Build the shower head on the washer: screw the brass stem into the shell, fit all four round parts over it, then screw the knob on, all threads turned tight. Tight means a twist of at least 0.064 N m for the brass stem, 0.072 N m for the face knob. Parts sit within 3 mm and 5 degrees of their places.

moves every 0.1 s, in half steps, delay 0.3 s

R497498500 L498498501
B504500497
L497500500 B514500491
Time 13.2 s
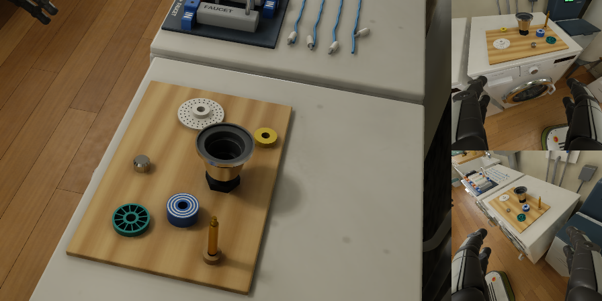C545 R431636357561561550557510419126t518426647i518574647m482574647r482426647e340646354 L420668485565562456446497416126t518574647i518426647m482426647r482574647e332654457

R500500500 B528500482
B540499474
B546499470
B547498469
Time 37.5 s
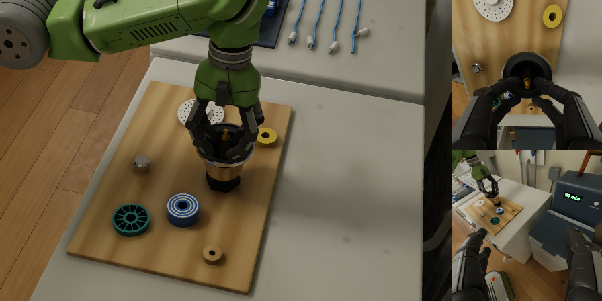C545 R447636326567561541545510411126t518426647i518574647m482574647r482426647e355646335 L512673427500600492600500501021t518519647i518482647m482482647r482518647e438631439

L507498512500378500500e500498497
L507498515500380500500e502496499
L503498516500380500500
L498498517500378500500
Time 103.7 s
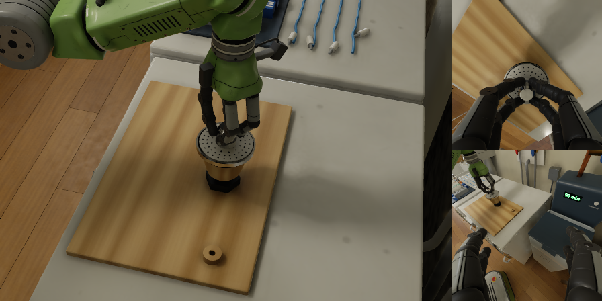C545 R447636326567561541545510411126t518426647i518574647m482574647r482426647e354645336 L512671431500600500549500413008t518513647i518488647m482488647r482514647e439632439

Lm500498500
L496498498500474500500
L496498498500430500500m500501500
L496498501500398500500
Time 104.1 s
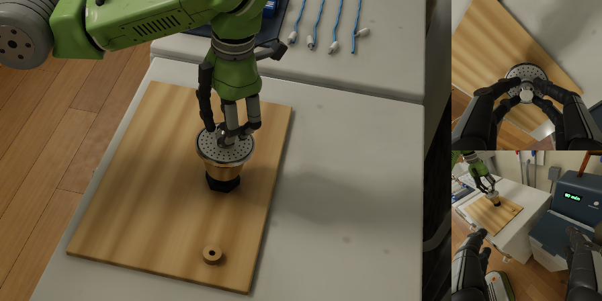C545 R447636326567561541545510411126t518426647i518574647m482574647r482426647e355645336 L512670431500600499549500413019t518518647i518482647m482481647r482518647e439632439

L496496501500386500500
L496498501500384500500
L496496498502384499500
L496498498502384499500
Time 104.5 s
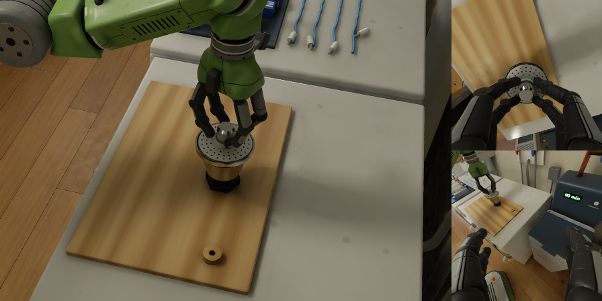C545 R447636326567561541545510411126t518426647i518574647m482574647r482426647e355645336 L512671432500600500586500449020t518518647i518482647m482482647r482518647e439631439

L496496498500384500500
L496498498500384500500e500488497
L497498500500384500500
L497498500500384500500
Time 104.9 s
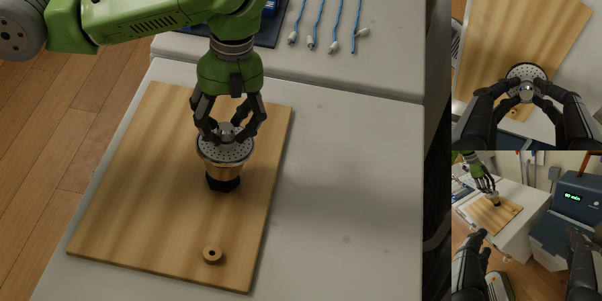C545 R447636326567561541545510411126t518426647i518574647m482574647r482426647e355645336 L512671431501600500595499530020t518518647i518482647m482482647r482518647e437628439

L497496500499384498500
L497496500499384498500
L496498501500384500500
L497498500500384500500e502484499
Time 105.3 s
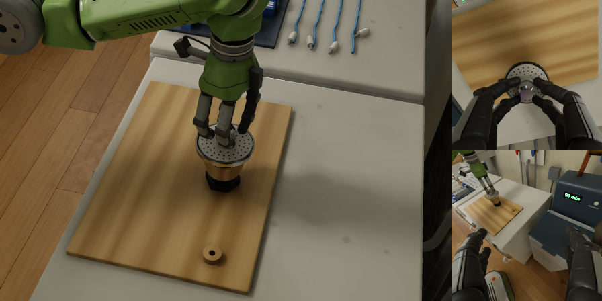C545 R447636326567561541545510411126t518426647i518574647m482574647r482426647e355645336 L512670431500600500532499595020t518518647i518482647m482482647r482518647e437625439

L497498500500386500500
L497496500500384500500
L497496500500384500500
L497496500499384498500
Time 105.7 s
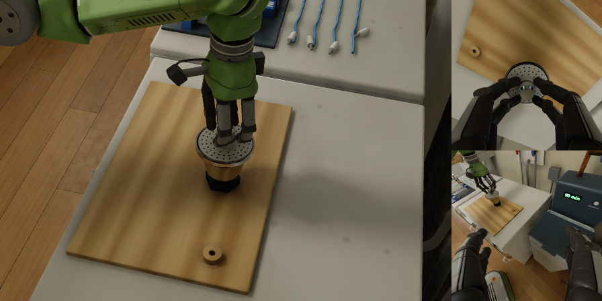C545 R447636326567561541545510411126t518426647i518574647m482574647r482426647e355645336 L512670431500600501461500592020t518518647i518482647m482482647r482518647e436622439

L497498500499384498500e500486500
L496498501500384500500
L496498501500384500500
L497496500500384500500e500490500
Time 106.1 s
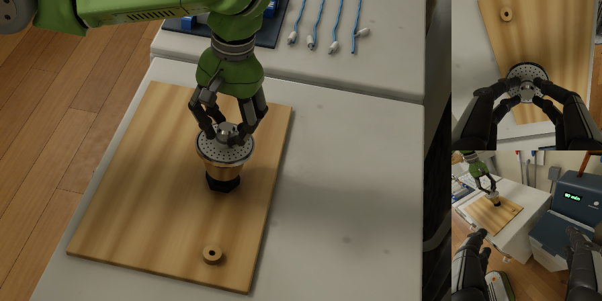C545 R447636326567561541545510411126t518426647i518574647m482574647r482426647e354645336 L512670431500600500403500522020t518518647i518482647m482482647r482518647e435617439

L497498500502386499500e500502500
L497498500502384499500e500502500
L497496500500384500500e500502500
L496496501499384498500
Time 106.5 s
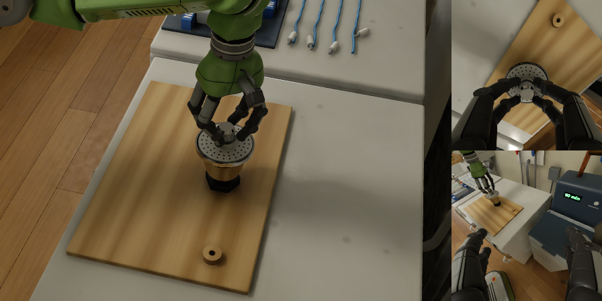C545 R447637326567561541545510411126t518426647i518574647m482574647r482426647e355645336 L512670431500600500418500443020t518518647i518482647m482482647r482518647e435615439

L496498501500384500500
L496498501500384500500
L497498500500386500500
L497496500502412499500t500494500i500505500m500506500r500495500
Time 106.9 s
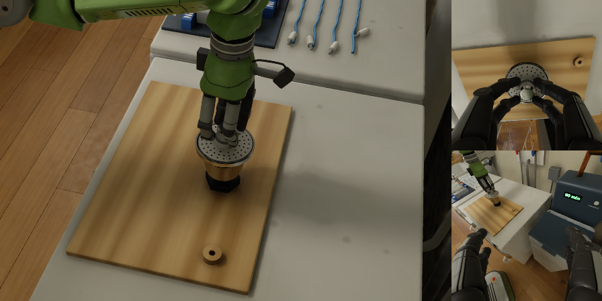C545 R447636326567561541545510411126t518426647i518574647m482574647r482426647e355645336 L512670431500600500478500403020t518518647i518482647m482482647r482518647e435614440

L497496500502456499500
L496498498500490500500t500494500i500505500m500506500r500495500
Lt500496500i500505500m500505500r500494500
Lt500496498i500505498m500505498r500495498
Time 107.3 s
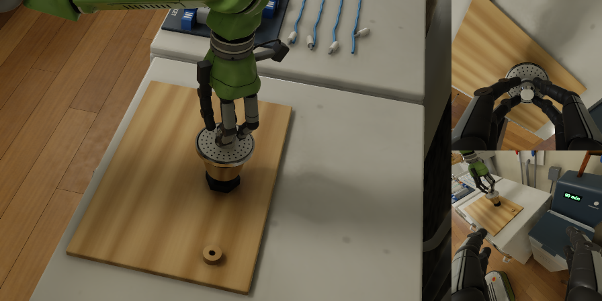C545 R447636326567561541545510411126t518426647i518574647m482574647r482426647e355645336 L512670432500600500545500411015t518515647i518484647m482484647r482516647e435609440

Lt500499500i500502500m500502500r500498500
L496498501500526500500t500497498i500504498m500505498r500496498
L496498501500574500500t500494498i500508497m500509497r500491497
L497498500500608500500t500490496i500513494m500514494r500486494
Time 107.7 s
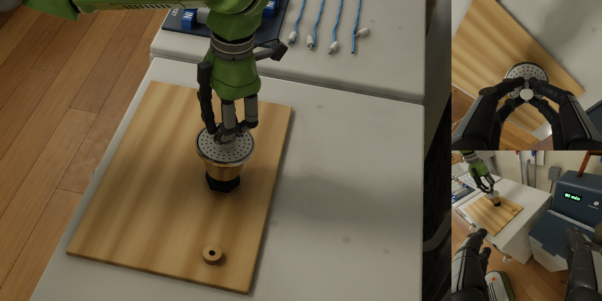C545 R447636326567561541545510411126t518426647i518574647m482574647r482426647e355645336 L512670431500600500546500411004t518509646i518490646m482490646r482510646e435609439

L497498500500620500500t500490496i500514494m500514494r500486494
L497496500500622500500t500493497i500511496m500511495r500489495
L497496500499622498500t499497499i500505498m500507497r500493497
L497496500499622498500t499500500i500502499m500504498r500495498
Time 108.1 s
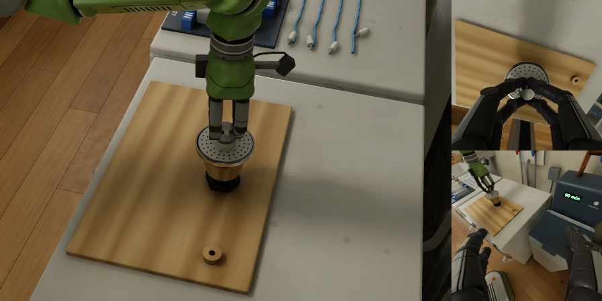C545 R447636326567561541545510411126t518426647i518574647m482574647r482426647e355645336 L512670431500600500482500402000t519505645i518495644m482494645r482507645e435612439

L497496500500622500500t499501500i500501500m500502499r500497499
L497498500500622500500t499502500i500499500m500501499r500498499
L496498498500622500500t499502501i500499501m500501500r500499500
L494498499500622500500i500498501m500499500
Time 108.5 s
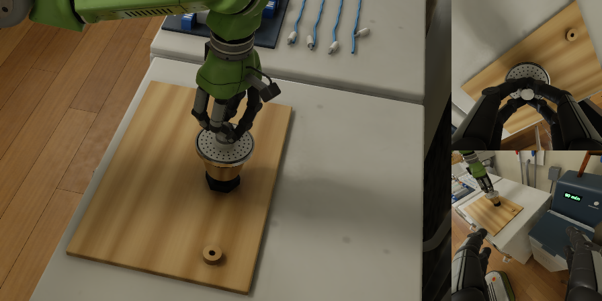C545 R447636326567562541545510411126t518426647i518574647m482574647r482426647e355645336 L512670431500600500418500442000t519505645i518495644m482494645r482507645e435615440

L496498501500622500500t500502501
L497498500500622500500i500498501r500499500
L497498500500622500500r500501500
L497498500500622500500
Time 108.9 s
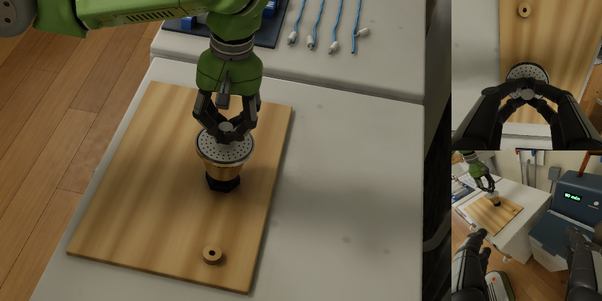C545 R447636326567561541545510411126t518426647i518574647m482574647r482426647e355645336 L512670431500600500403500526000t519506645i518494645m482493646r482508646e435618439

L496498501500622500500
L497498500500622500500i500499500m500499500
L497498500500622500500t499501500
L497498500500622500500i500499500
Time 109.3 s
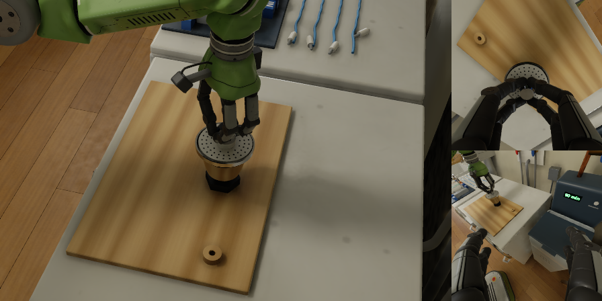C545 R447636326567561541545510411126t518426647i518574647m482574647r482426647e355645336 L512670431500600500458500591000t519507646i518493646m482492646r482508646e436622439

L496498501502622499500
L496498501502622499500t500499500i500502500m500503500r500498500
L496498498500624500500t500497499i500505498m500506498r500495498
L497498500500622500500t500496499i500506498m500507498r500494498
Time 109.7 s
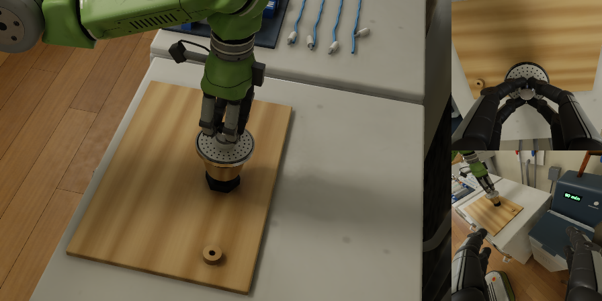C545 R447636326567561541545510411126t518426647i518574647m482574647r482426647e355645336 L512670431500600500553500585000t519508646i518492646m482492646r482508646e437626439

L496498501500622500500t500497499i500504498m500504498r500495498
L496498501500622500500t500499499i500502499m500502499r500497499
L497498500500622500500t499500500i500501500m500501500r500498500
L497498500500622500500i500501500m500501500r500499500
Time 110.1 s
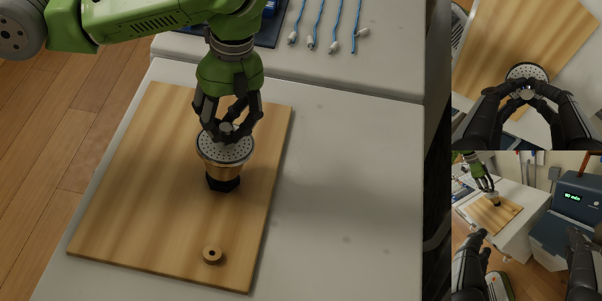C545 R447636326567561541545510411126t518426647i518574647m482574647r482426647e355645336 L512670431500600500599500513000t519507646i518493645m482493646r482507646e438629439

L496498501500622500500i500499500m500501500
L496498501500596500500t500501500i500499500m500499500r500501500
L496498501500552500500t500504500i500495500m500496500r500504500
L497498500500516500500t500508500i500491501m500491500r500509500
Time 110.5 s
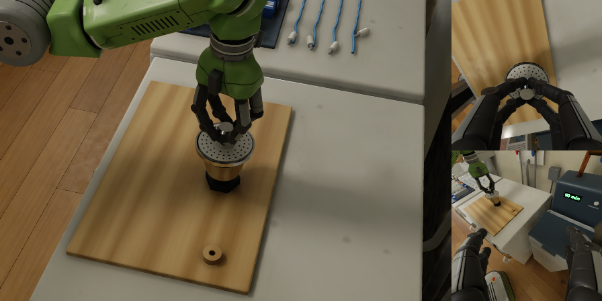C545 R447636326567561541545510411126t518426647i518574647m482574647r482426647e355645336 L512670431500600500580500441000t519508646i518493646m482492646r482508646e438630439

Lt500509501i500490501m500490501r500509501
Li500492501r500509501
Li500496500r500504500
hold
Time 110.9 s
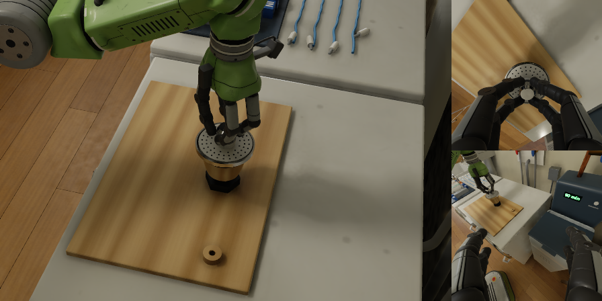C545 R447636326567561541545510411126t518426647i518574647m482574647r482426647e355645336 L512670432500600500556500417014t519515646i518486646m482486646r482514646e439631439

L497498500500474500500
L497498500500428500500
L496498501500392500500
L494496499500380500500
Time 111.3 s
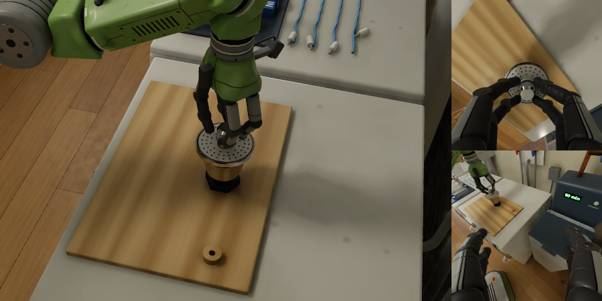C545 R447636326567561541545510411126t518426647i518574647m482574647r482426647e355645336 L512671431500600500561500421020t519518647i518482646m482482647r482518646e439631439

L494498499500378500500
L496498498500376500500
L497498500500376500500
L497496500500378500500
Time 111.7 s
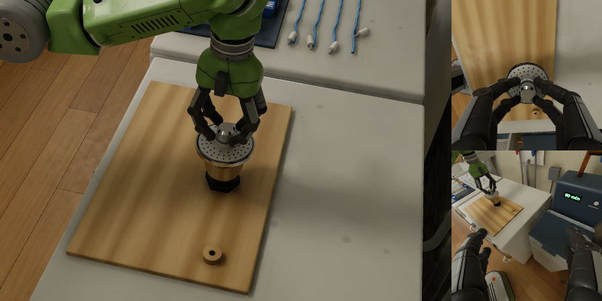C545 R447636326567561541545510411126t518426647i518574647m482574647r482426647e355645336 L512670431500600500598500479020t519518647i518482646m482482647r482518646e438629439

L497498500500378500500e499488498
L497498500500378500500
L497498500500378500500
L497498500500378500500
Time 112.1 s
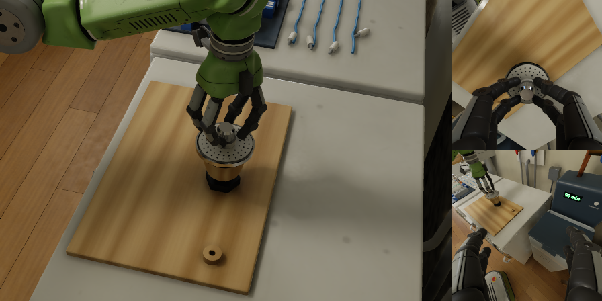C545 R447636326567561541545510411126t518426647i518574647m482574647r482426647e355645336 L512670431500600499571500571020t519518647i518482646m482482647r482518646e437625439

L497496500500378500500
L497496500500378500500
L497498500500376500500e500484500
L497498500500378500500
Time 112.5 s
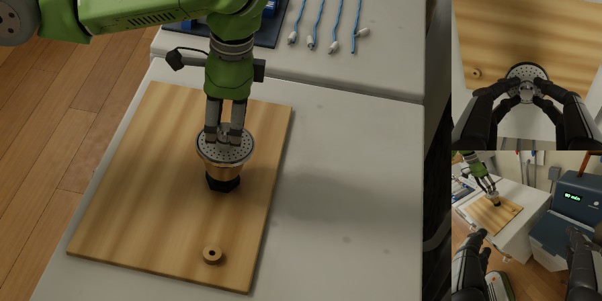C545 R447636326567561541545510411126t518426647i518574647m482574647r482426647e355645336 L512671431500600499501501600020t519518647i518482646m482482647r482518646e436622440

L497498500500378500500
L496498501500378500500
L496498501500378500500e500490500
L497498500500378500500e502498499
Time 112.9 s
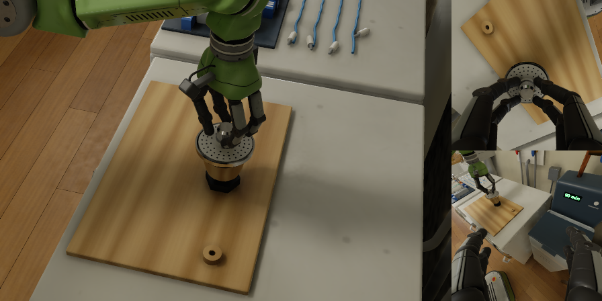C545 R447636326567561541545510411126t518426647i518574647m482574647r482426647e355645336 L512670431500600500417500555020t519518647i518482646m482482647r482518646e435617439

L497498500500378500500e503500500
L497496500500378500500e500498500
L496498501500378500500e500500500
L497498500500376500500e501502502
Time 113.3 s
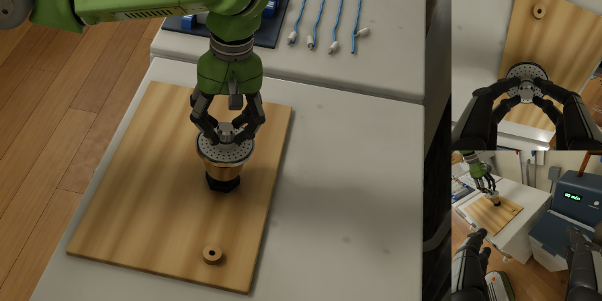C545 R447636326567561541545510411126t518426647i518574647m482574647r482426647e355645336 L512670431500600500404500471020t519518647i518482646m482482647r482518646e435615439

L497498500500378500500e501500502
L497496500500378500500e500500500
L497496500500376500500
Re502498499 L496498501500378500500e502498499
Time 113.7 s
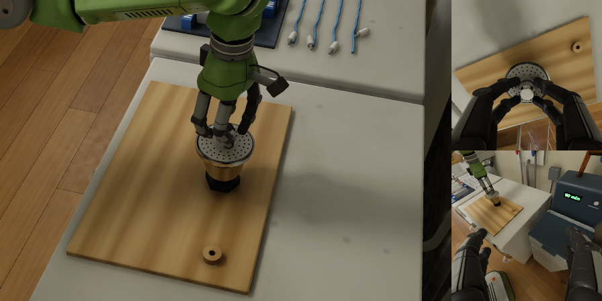C545 R447636326567561541545510411126t518426647i518574647m482574647r482426647e355645336 L512671431500600500461500408020t519518647i518482646m482482647r482518646e435615440

L497498500500406500500t500494499i500504500m500506499r500496500
L497498500500454500500
L497498500t500494500i500504500m500506500r500496500
Lt500496500i500505500m500504500r500496500
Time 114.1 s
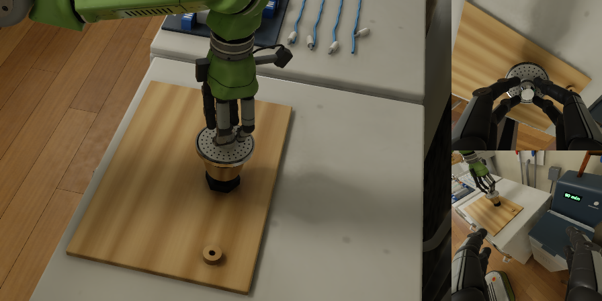C545 R447636326567561541545510411126t518426647i518574647m482574647r482426647e355645336 L512670432500600500535500406020t519518647i518482646m482482647r482518646e435614440

Lm500503500r500496500
Li500504500m500502500r500496500
L497498500500528500500t500497499i500504498m500505498r500496498
L497498500500574500500t500492497i500509496m500511496r500490496
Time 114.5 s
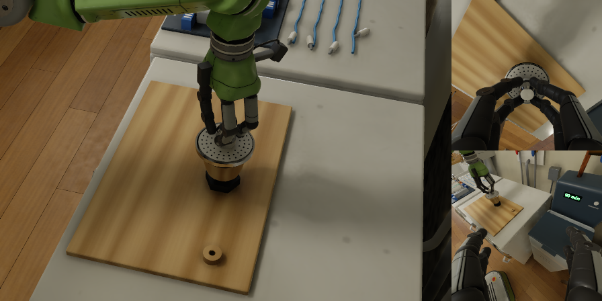C545 R447636326567561541545510411126t518426647i518574647m482574647r482426647e355645336 L512671432500600500546500411008t519511646i518487646m482489647r482514646e435614440

L497498500500608497500t500491496i500511495m500513494r500489495
L497496500500618497500i500511495m500512494r500489495
L497496500500622500500t499493497i500511495m500511495r500489495
L497496500500622500500i500510496
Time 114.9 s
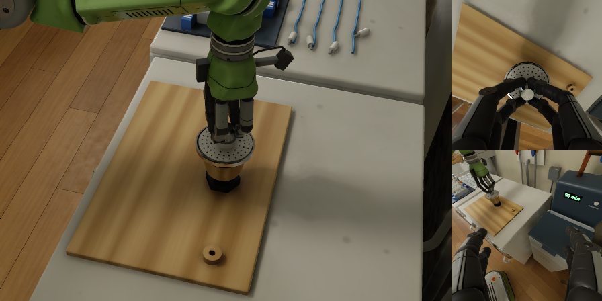C545 R447636326567561541545510411126t518426647i518574647m482574647r482426647e355645336 L512671431500600500513500401000t519507645i518492645m482493645r482509645e435615440

L497496500500622500500t499494497i500509496m500509496r500490496
L494496499500622500500t499495498i500508497m500505498r500494498
L496496498500620500500t499497499i500505498m500502499r500497499
L496496498500620500500t499499500i500503499m500501500r500499500
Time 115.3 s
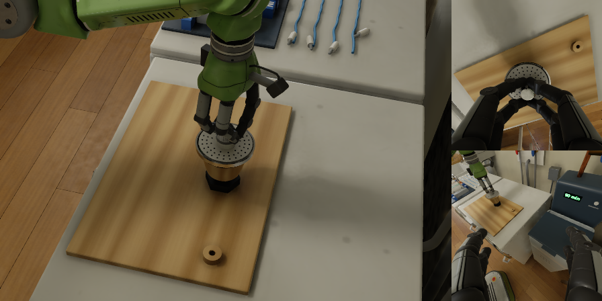C545 R447636326567562541545510411126t518426647i518574647m482574647r482426647e355645336 L512671432500600500425500434000t519506645i518493644m482498644r482505644e436620440

L497496500500622500500t499500500i500502500m500499500r500500501
L497496500500622500500t499500500i500501500m500498501r500501501
L496498501500622500500t499501500m500498501r500501501
L494498499500622500500i500500501m500498501r500502500
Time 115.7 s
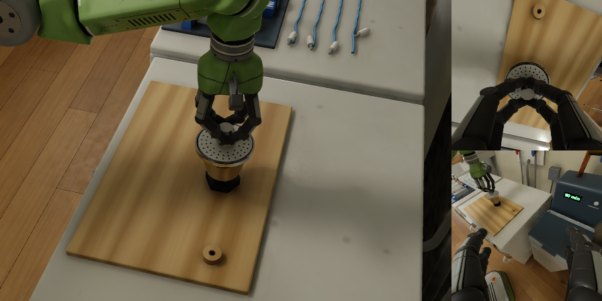C545 R447636326567561541545510411126t518426647i518574647m482574647r482426647e355645336 L512671431500600500401500515000t519506646i518492645m482496645r482506645e436623439

L494498499500622500500m500498501r500502501
L496498501500622500500t499501501i500499501m500497501r500503501
L496498501500622500500i500499500
L497498500500622500500
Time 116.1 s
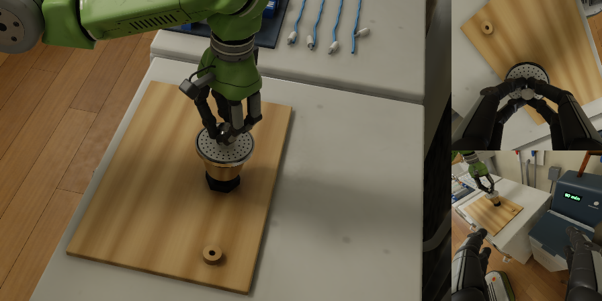C545 R447636326567561541545510411126t518426647i518574647m482574647r482426647e355645336 L512671431500600500439500580000t519507646i518492646m482495645r482507645e437625439

L497498500502620499500t500501500
L497498500500622497500
L496498501499622498500
L496498501500620500500
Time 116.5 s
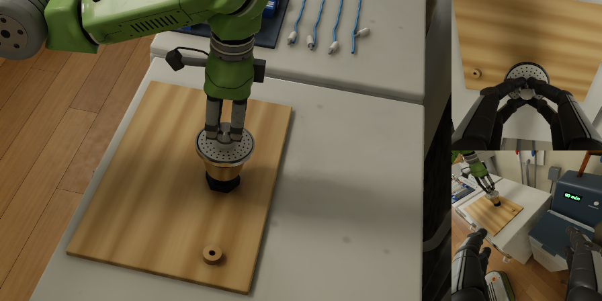C545 R447636326567561541545510411126t518426647i518574647m482574647r482426647e355645336 L512671431500600500523500597000t519507646i518491646m482494646r482508646e438628439

L496498501500620500500
L497498500502622499500
L497498500502622499500
L496498501500622500500
